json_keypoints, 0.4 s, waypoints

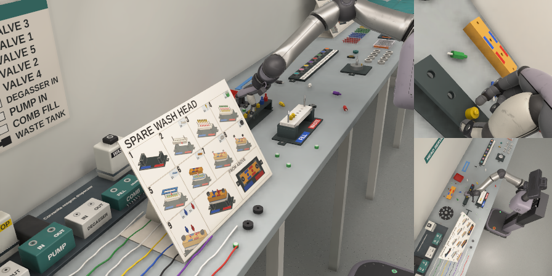R 578 89 55, 0 0 -100, 100 1 0, 13, tips 13 21 104, 13 58 105, 5 36 62, -9 34 55. Base. Camera -110 1369 711, 49 -74 -45, -85 -53 -5
{"arm": {"points": [578.0, 89.2, 174.6, 561.5, 88.7, 54.6, 594.5, 89.1, 54.6], "thumb": [13.1, 21.4, 103.9], "index": [12.9, 57.9, 104.9], "middle": [5.2, 36.2, 62.0], "ring": [-8.7, 34.2, 54.9]}, "base": [0.0, 0.0, 0.000]}

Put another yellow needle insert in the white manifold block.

{"arm": {"points": [577.7, 89.2, 173.9, 564.4, 88.7, 53.9, 591.5, 89.0, 54.0], "thumb": [13.2, 26.3, 103.9], "index": [13.0, 53.6, 105.0], "middle": [5.1, 36.2, 61.3], "ring": [-8.7, 34.0, 54.3]}}
